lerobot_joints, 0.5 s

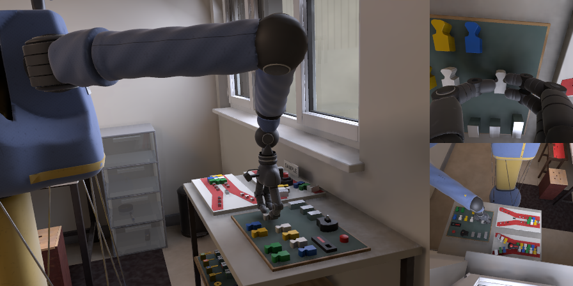R joints 93 46 -118 112 -66 -8 73, 658 -287 27, 0 1 -100, 15 99 1, 16, tips 0 -22 159, 15 15 161, -15 17 160. Torso joints 741. Camera 59 -1309 537, 37 90 -21, 92 -39 -7
{"j1.pos": 93.3, "j2.pos": 46.0, "j3.pos": -118.2, "j4.pos": 112.2, "j5.pos": -65.7, "j6.pos": -7.6, "j7.pos": 72.9, "grip.pos": 10, "thumb_x.pos": 0.0, "thumb_y.pos": -21.8, "thumb_z.pos": 159.0, "index_x.pos": 15.2, "index_y.pos": 15.4, "index_z.pos": 160.8, "middle_x.pos": -15.2, "middle_y.pos": 17.2, "middle_z.pos": 160.2, "t1.pos": 740.7}

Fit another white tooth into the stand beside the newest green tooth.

{"j1.pos": 95.6, "j2.pos": 43.0, "j3.pos": -118.8, "j4.pos": 113.8, "j5.pos": -66.0, "j6.pos": -6.2, "j7.pos": 62.8, "grip.pos": 0, "thumb_x.pos": 0.0, "thumb_y.pos": -16.3, "thumb_z.pos": 156.4, "index_x.pos": 15.2, "index_y.pos": 11.4, "index_z.pos": 158.4, "middle_x.pos": -15.2, "middle_y.pos": 12.6, "middle_z.pos": 158.8, "t1.pos": 737.3}
